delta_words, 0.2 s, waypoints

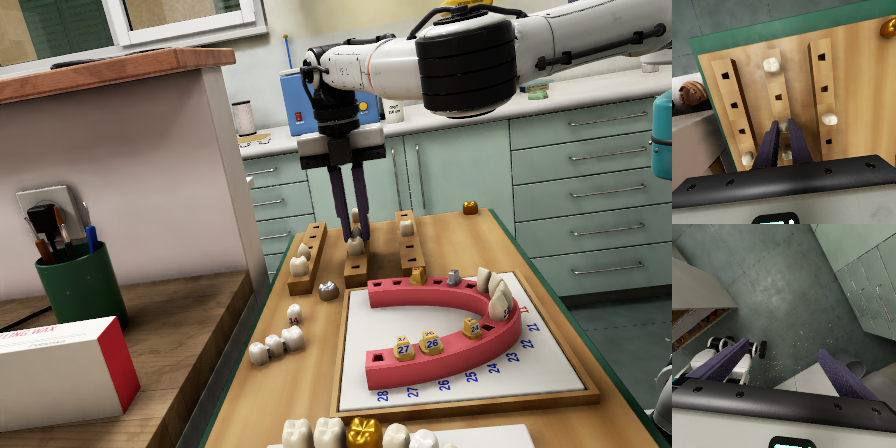R 609 61 1293, 0 100 0, 73 0 69, 128. L -11 269 766, 0 100 0, 99 0 -10, 18. Base. Camera 322, -5 31 95, 99 16 0

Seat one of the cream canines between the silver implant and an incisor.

R away 1 L up 40 close 9 B500500500
